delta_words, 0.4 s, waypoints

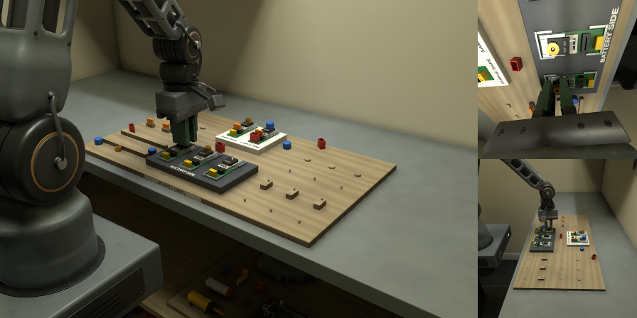R -116 368 881, 0 100 0, -55 0 -83, 12. Base. Camera 426, -1 43 90, 100 2 0

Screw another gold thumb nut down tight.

R right 1 cw 54 close 12 B500500500
